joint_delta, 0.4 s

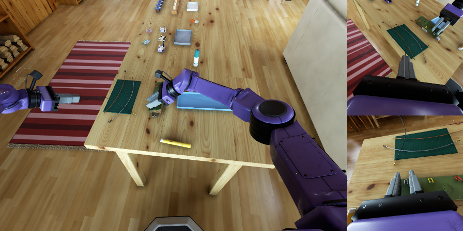R joints 79 6 77 44 130 55 -91, 632 83 44, 4 77 -64, 100 -6 0, 24. L joints 113 65 36 76 11 -51 97, 611 381 106, 49 -66 -57, -80 -60 0, 0. Torso joints 728. Camera 123 -2 635, 59 -2 -81, -4 -100 0

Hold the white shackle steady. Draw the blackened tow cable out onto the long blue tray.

R517524499538497493518499 L656487439597429534617500
